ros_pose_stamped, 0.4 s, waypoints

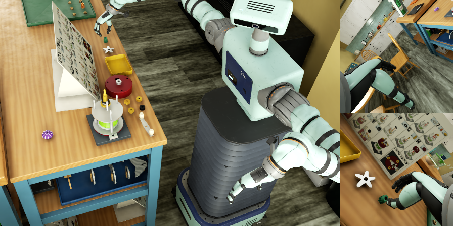R 435 -682 55, -1 0 -100, 100 2 -1, 26, tips 12 20 104, 20 59 105, 5 58 105. L 356 446 249, 0 0 -100, -100 0 0, 81, tips 13 10 103, 18 -89 104, 3 -90 105. Base. Camera 854 865 1188, -33 -60 -73, -91 40 8
right_pose: {position: {x: 0.4352, y: -0.6820, z: 0.0554}, orientation: {x: -0.701, y: -0.713, z: 0.001, w: 0.004}}
right_gripper: {position: 0.0261}
right_thumb: {thumb_x: 0.0123, thumb_y: 0.0199, thumb_z: 0.1044}
right_index: {index_x: 0.0201, index_y: 0.0589, index_z: 0.1051}
right_middle: {middle_x: 0.0053, middle_y: 0.0584, middle_z: 0.1051}
left_pose: {position: {x: 0.3556, y: 0.4463, z: 0.2492}, orientation: {x: 0.707, y: -0.707, z: -0.001, w: 0.001}}
left_gripper: {position: 0.0806}
left_thumb: {thumb_x: 0.0127, thumb_y: 0.0103, thumb_z: 0.1033}
left_index: {index_x: 0.0178, index_y: -0.0890, index_z: 0.1043}
left_middle: {middle_x: 0.0034, middle_y: -0.0895, middle_z: 0.1053}
base: {forward: 0.0000, left: 0.0000, turn_left: 0.000}

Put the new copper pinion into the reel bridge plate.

right_pose: {position: {x: 0.4583, y: -0.6729, z: 0.0769}, orientation: {x: -0.822, y: -0.570, z: 0.001, w: 0.001}}
right_gripper: {position: 0.0258}
right_thumb: {thumb_x: 0.0124, thumb_y: 0.0198, thumb_z: 0.1045}
right_index: {index_x: 0.0201, index_y: 0.0589, index_z: 0.1050}
right_middle: {middle_x: 0.0053, middle_y: 0.0585, middle_z: 0.1050}
left_pose: {position: {x: 0.3560, y: 0.4472, z: 0.2489}, orientation: {x: 0.708, y: -0.707, z: 0.000, w: 0.001}}
base: {forward: -0.0001, left: 0.0000, turn_left: 0.000}
